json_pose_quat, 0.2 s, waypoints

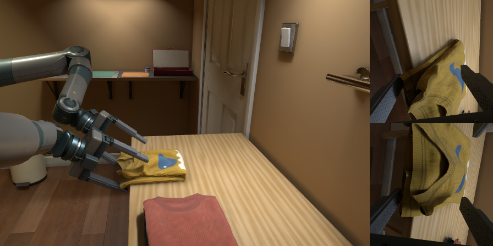R 675 -55 804, 82 17 -55, 56 0 83, 103. L 675 75 804, 81 -17 -55, 56 0 83, 104. Base. Camera 693 -762 1215, 17 93 -34, 99 -17 3
{"right": {"position": [0.675, -0.055, 0.804], "rotation": [0.277, 0.592, 0.652, 0.384], "gripper": 0.103}, "left": {"position": [0.675, 0.075, 0.804], "rotation": [0.383, 0.650, 0.596, 0.275], "gripper": 0.104}, "base": [0.000, 0.000, 0.000]}

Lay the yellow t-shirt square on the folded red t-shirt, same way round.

{"right": {"position": [0.671, -0.055, 0.812], "gripper": 0.093}, "left": {"position": [0.670, 0.075, 0.812], "rotation": [0.387, 0.648, 0.595, 0.276], "gripper": 0.094}}
